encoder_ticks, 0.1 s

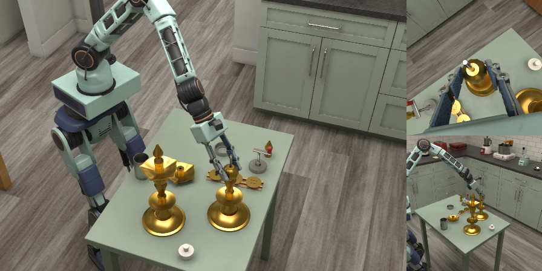R joints -26 39 -36 100 65 22 -52, 696 -1 1019, 58 0 -82, -1 -100 -1, 51. Torso joints 407. Base. Camera 1396 -890 2132, -51 56 -65, 74 67 -1
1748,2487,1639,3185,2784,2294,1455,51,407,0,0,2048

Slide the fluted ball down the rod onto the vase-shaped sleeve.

1747,2486,1638,3185,2783,2295,1455,73,407,0,0,2048
